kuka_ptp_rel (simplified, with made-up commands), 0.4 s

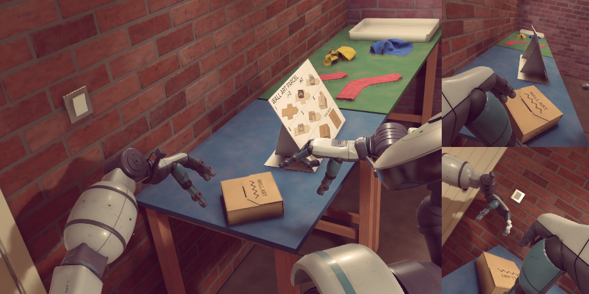R joints 107 52 -73 122 62 -24 20, 707 25 150, 32 53 -79, 40 67 62, 76, tips 22 -8 153, 21 122 155, 9 54 93. L joints 94 65 -47 96 111 -60 14, 767 294 153, -19 -63 -75, -94 33 -4, 111, tips 21 8 153, 30 -122 155, 6 -124 154. Torso joints 287. Base. Camera -301 391 847, 87 -13 -47, -22 -97 -13

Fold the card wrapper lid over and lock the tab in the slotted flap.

R: PTP_REL {A1 -0.10, A2 0.07, A3 0.25, A4 0.24, A5 -0.32, A6 -0.30, A7 0.44}
R: GRIP(75.7)
L: PTP_REL {A1 -0.30, A2 0.86, A3 0.39, A4 0.61, A5 0.47, A6 0.03, A7 0.13}
L: GRIP(119.0)
L: SET_thumb({thumb_x 0.5, thumb_y 1.9, thumb_z -0.5})
L: SET_index({index_x 0.1, index_y -6.7, index_z -2.0})
L: SET_middle({middle_x 0.0, middle_y -2.0, middle_z 0.1})
